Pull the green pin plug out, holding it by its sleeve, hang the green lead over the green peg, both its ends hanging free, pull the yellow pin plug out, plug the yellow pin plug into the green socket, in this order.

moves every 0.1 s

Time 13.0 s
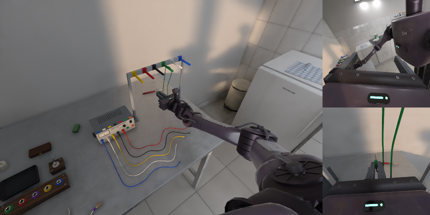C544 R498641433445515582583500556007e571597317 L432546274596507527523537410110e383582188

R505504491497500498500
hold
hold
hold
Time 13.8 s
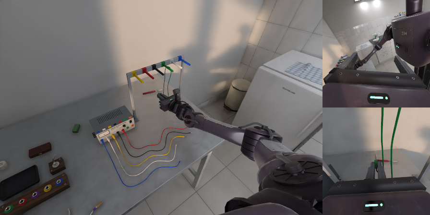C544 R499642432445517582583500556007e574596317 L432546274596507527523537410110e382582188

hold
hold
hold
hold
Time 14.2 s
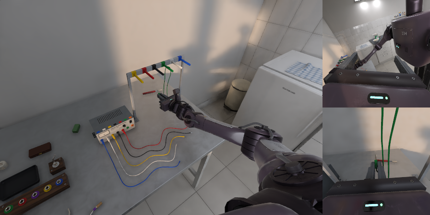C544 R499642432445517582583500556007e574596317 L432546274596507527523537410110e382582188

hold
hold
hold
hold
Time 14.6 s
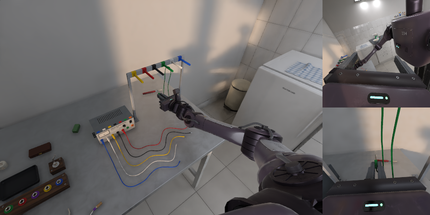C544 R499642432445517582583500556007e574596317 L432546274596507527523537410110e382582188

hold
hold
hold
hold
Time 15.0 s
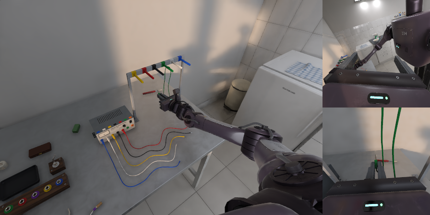C544 R499642432445517582583500556007e574596317 L432546274596507527523537410110e382582188

hold
hold
hold
hold
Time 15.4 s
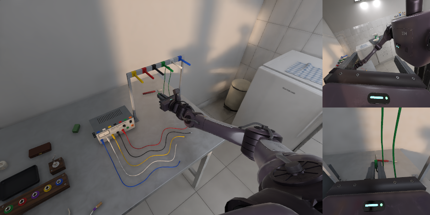C544 R499642432445517582583500556007e574596317 L432546274596507527523537410110e382582188

hold
R501499499500500500511
hold
hold
hold
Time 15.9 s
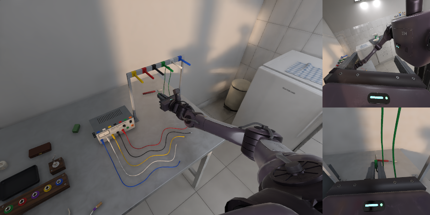C544 R499642432445517582583500556008e574596317 L432546274596507527523537410110e382582188

hold
hold
hold
hold
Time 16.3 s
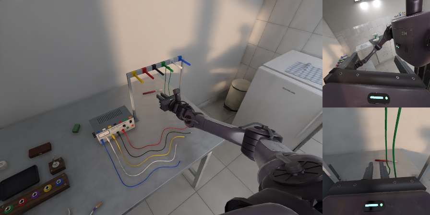C544 R499642432445517582583500556018e574596317 L432546274596507527523537410110e382582188

hold
hold
hold
hold
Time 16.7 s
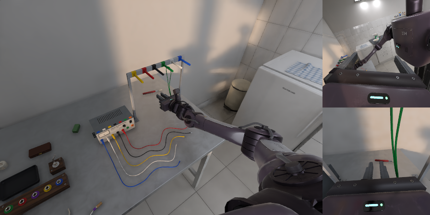C544 R499642432445517582583500556018e574596317 L432546274596507527523537410110e382582188

hold
hold
R496498488
R491498476
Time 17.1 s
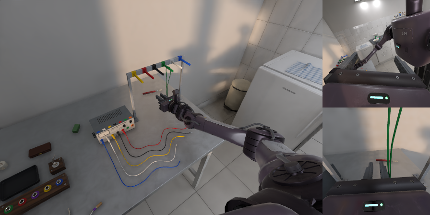C544 R497642428445517582583500556018e575596316 L432546274596507527523537410110e383582188

R486497466497500498500
R481494459494500496500
R478492455493500494500
R477492454491499493500
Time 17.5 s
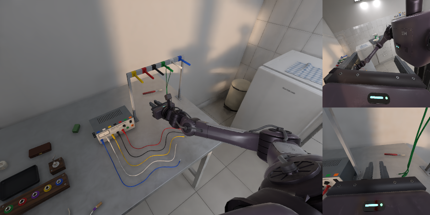C544 R489639410447529580583500556018e583594313 L432546274596507527522537410110e382582189

R475492455490499493500
R474494456490500493500
R471498457490500493500
R468502458489500493500
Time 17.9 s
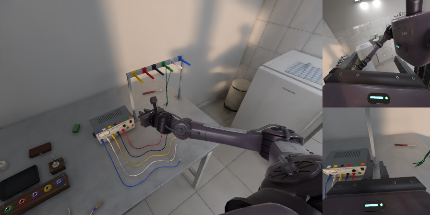C544 R476638391451546574583500556018e584593313 L432546274596507527523537410110e382582189

R466508462489500493500
R463512465489500493500
R462517468489500492500
R462519471490500493500
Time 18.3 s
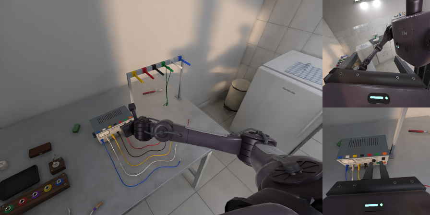C544 R459644377457563565583500556018e571600315 L432546274596507527523537410110e383582189

R464520474490500493500
R468518477491499494500
R477513482494499496500
R487508488496500497500
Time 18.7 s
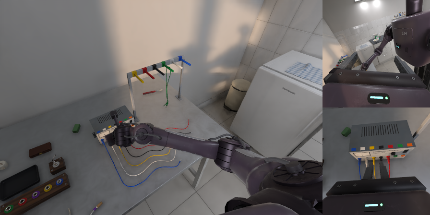C544 R447652368462573557583500556018e556606314 L432546274596507527523537410110e383582189

R495503494
R500501498499500500500
R501500500
hold
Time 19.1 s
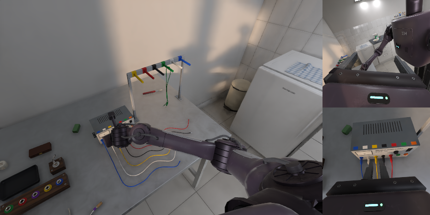C544 R445652367463574555583500556018e553607314 L432546274596507527523537410110e383582189

R501500500
R499505504
R496511507
R495514508
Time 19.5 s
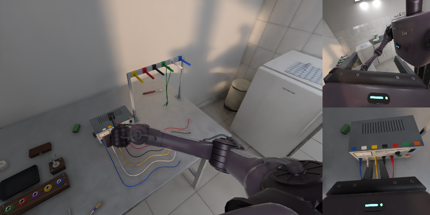C544 R444656369463574555583500556018e551607314 L432546274596507527523537410110e383582189

R496513507
R497510505
R499508504
R499508503
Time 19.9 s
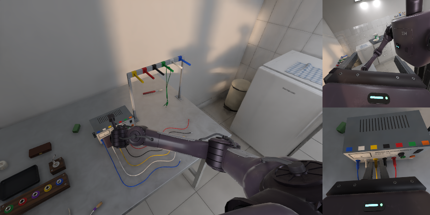C544 R442661372463574555583500556018e548606315 L432546274596507527523537410110e383582189

R499507503
hold
R501500500
hold
R501499499500501500482
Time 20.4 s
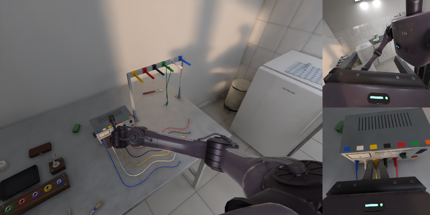C544 R442662373463574555583500556018e547606315 L432546274596507527523537410110e383582189

R501499500
hold
hold
hold
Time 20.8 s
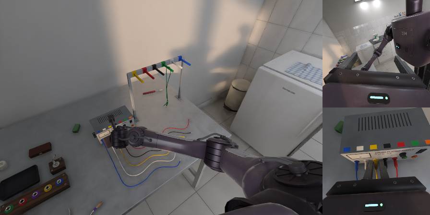C544 R442662373463574556583500555011e547606315 L432546274596507527523537410110e383582189

hold
hold
hold
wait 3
R505499494
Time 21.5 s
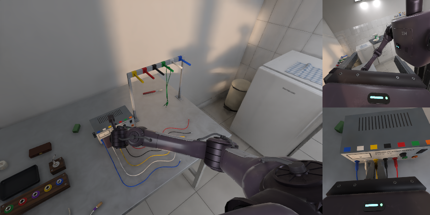C544 R442662372463574556583500556007e547606315 L432546274596507527523537410110e383582189

R509499488
R512499484
R512498483
R511493487e509504496
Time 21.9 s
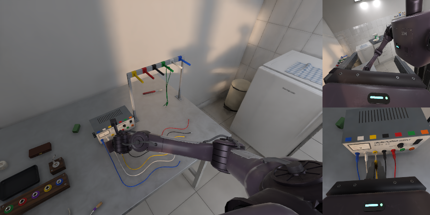C544 R446662367463574556583500556007e552607314 L433546274596507527523537410110e383582189

R508488491e508504496
R508481497
R511475504
R522482513
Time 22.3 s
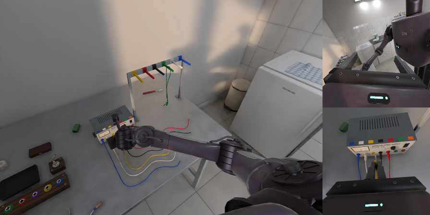C544 R449654366463574556583500555007e557607313 L432546274596507527523537410110e383582189

R532493520
R533500522
R528505519
R517512513
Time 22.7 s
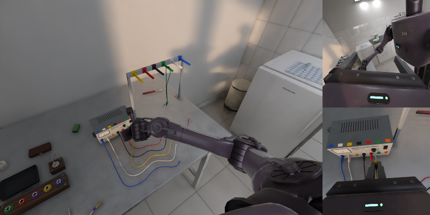C544 R463654375463574556583500555007e565605313 L432546274596507527523537410110e382582189

R507517507
R502518504
R501516502
R501509501
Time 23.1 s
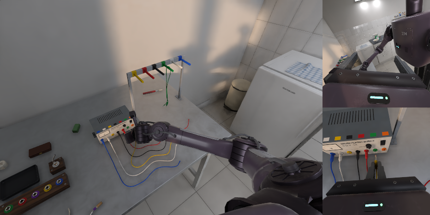C544 R464662377463575556583500555007e566605313 L432546274596507527523537410110e383582189

R501502500
hold
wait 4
R500500500
hold
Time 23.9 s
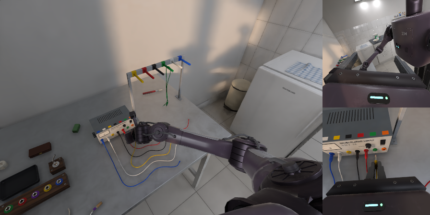C544 R464662377463574556583500555007e566605313 L432546274596507527523537410110e383582189

hold
hold
R499499502
R497499505
R497499506e492502500
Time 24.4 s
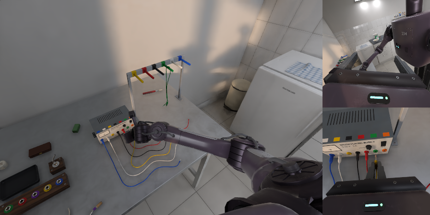C544 R462662379463574556583500555007e564605313 L432546274596507527523537410110e383582189

R498500505e493502499
R498500504
R498499504
R498499504
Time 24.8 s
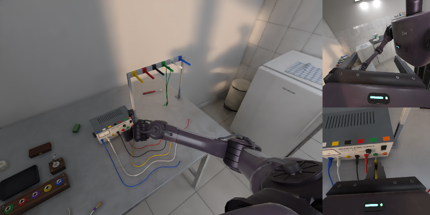C544 R461662381463574556583500555007e562605313 L432546274596507527523537410110e383582189

R498499504
hold
hold
R497499505
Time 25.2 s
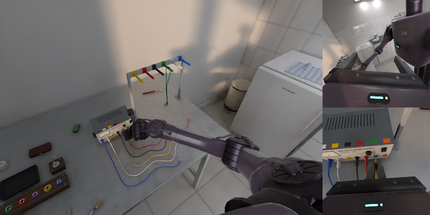C544 R460662382463575556583500555007e561605314 L432546274596507527523537410110e383582189

R494499509
R492499512
R492499512
R493499511
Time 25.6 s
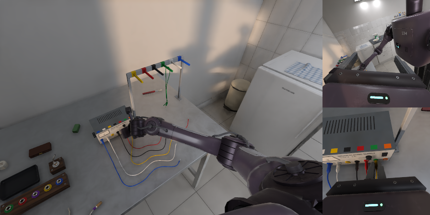C544 R458663385464575555583499556007e556605316 L432546274596507527523537410110e382582190

R496499508
R499499503
R502499499
R502499497
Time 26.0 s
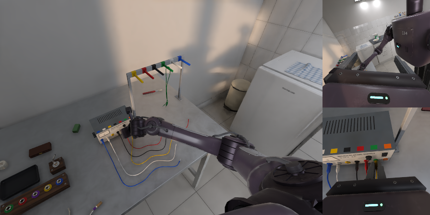C544 R459662385463575555583500555007e558605315 L432546275596507527523536410110e382582189

hold
hold
R501499498
R501499498500499500511
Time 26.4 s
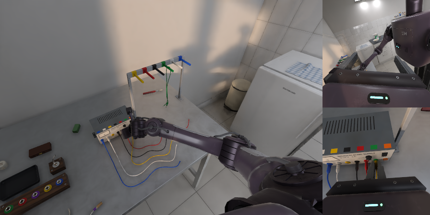C544 R459662384463574556583500555007e559605314 L432546274596507527523537410110e383582188

hold
hold
hold
hold
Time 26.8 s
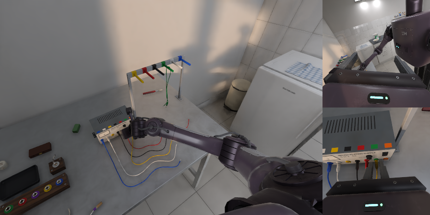C544 R459662384463575555583500556018e559605315 L432546274596507527523537410110e383582188

hold
R502498500
R504489496
R507479491
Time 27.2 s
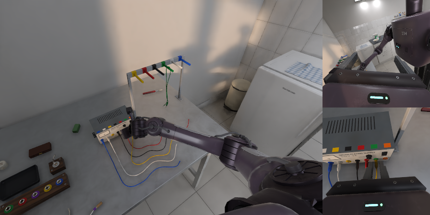C544 R460661383463575555583500556018e560605314 L432546274596507527523537410110e383582188

R514472481
R520470473e524502491
R522472469
R522475470
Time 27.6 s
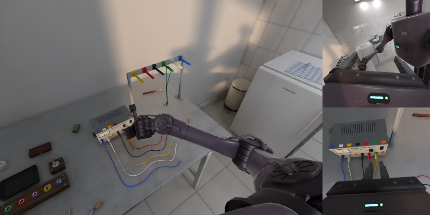C544 R467648372463574556583500556018e570604311 L432546274596507527523537410110e383582189

R517482477
R511489485
R506495493
R502498498
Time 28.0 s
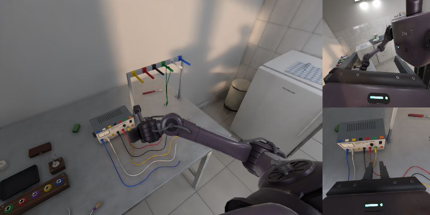C544 R472642366463574556583500556018e575604309 L432546274596507527523537410110e382582189

hold
hold
R501499499
hold
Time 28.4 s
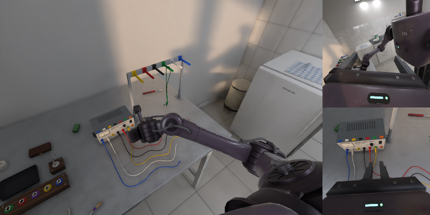C544 R472642365463575555583500556018e575604309 L432546274596507527523537410110e383582189

hold
hold
hold
hold
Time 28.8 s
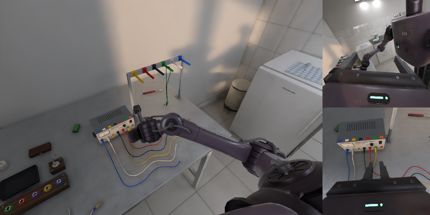C544 R472642365463575555583500556018e575604309 L432546274596507527523537410110e383582189

done
